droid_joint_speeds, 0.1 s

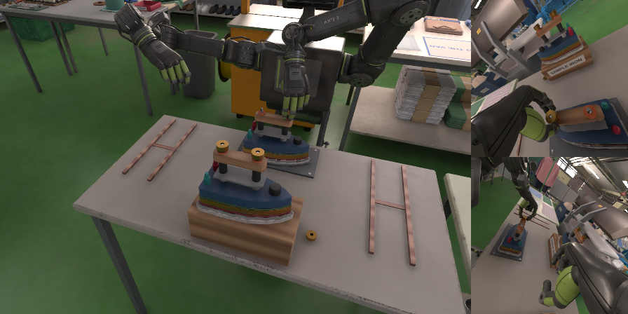R joints 120 65 -91 81 138 -89 -42, 438 -302 253, -3 20 -98, 33 93 18, 20, tips 16 22 106, 17 71 107, 6 44 74, -10 41 66, -22 39 59. L joints 148 13 -110 118 106 -79 114, 359 18 179, 0 0 -100, -94 -33 0, 23, tips 15 -27 125, 24 -64 126, 7 -66 125, -10 -40 66, -21 -39 60. Torso joints 235. Base. Camera 1165 142 667, -72 -26 -64, -34 94 0

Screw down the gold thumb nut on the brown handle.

[0.00, 0.00, 0.00, 0.00, 0.00, 0.00, 0.00, 0.79, 0.000, 0.000, 0.000, 0.000, 0.000, 0.000, 0.000, 0.000, 0.000, 0.000, 0.000, 0.000, 0.000, 0.000, 0.000, 0.00, 0.00, 0.00, 0.00, 0.00, 0.00, 0.00, 0.77, 0.000, 0.000, 0.000, 0.002, -0.043, -0.007, 0.000, -0.011, 0.001, 0.000, 0.000, 0.000, 0.000, 0.000, 0.000, 0.000, 0.000, 0.000, 0.00]
